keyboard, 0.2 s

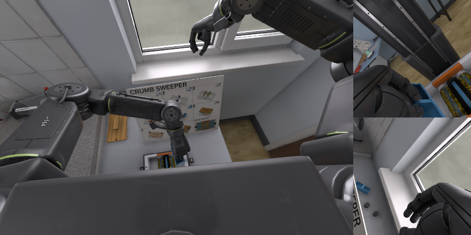R 77 272 411, 0 100 0, -71 0 71, 14, tips 13 26 104, 20 52 105, 5 53 105, -8 34 55, -18 33 50. L 5 531 109, 5 100 -5, -27 6 96, 1, tips 13 -31 105, 20 -46 105, 5 -45 105, -9 -36 47, -18 -35 43. Base. Head -5 62. Camera 652, 0 88 47, 100 0 0

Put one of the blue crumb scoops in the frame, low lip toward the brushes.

R> d1 L> d6 f17 s9 e4 x1
